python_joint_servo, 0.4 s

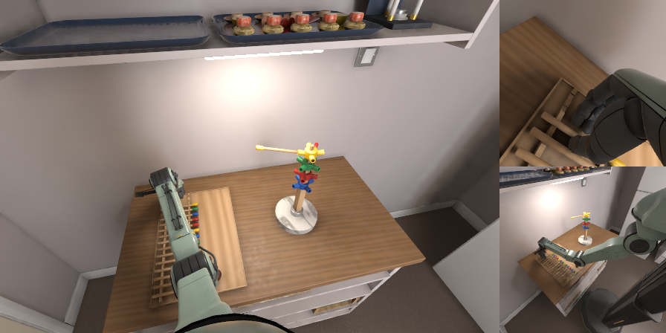R joints -16 37 65 -8 -75 16, 757 195 34, -16 -1 -99, 99 2 -16, 13, tips 19 40 149, 31 72 150, 8 72 150, -13 48 79. Torso joints 696. Base. Head -11 43. Camera 112 -16 821, 72 -14 -68, -19 -98 0
arm.servo_j([-0.288, 0.647, 1.126, -0.133, -1.301, 0.272])
arm.gripper.move(0.013)
arm.move_thumb(0.019, 0.040, 0.149)
arm.move_index(0.031, 0.072, 0.150)
arm.move_middle(0.008, 0.072, 0.150)
arm.move_ring(-0.013, 0.048, 0.079)
torso.move(0.696)
base.move(0.000, 0.000, 0.000)
head.move(-0.191, 0.752)

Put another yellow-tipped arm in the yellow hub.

arm.servo_j([-0.288, 0.646, 1.107, -0.134, -1.281, 0.275])
arm.move_index(0.031, 0.073, 0.150)
arm.move_ring(-0.013, 0.049, 0.079)
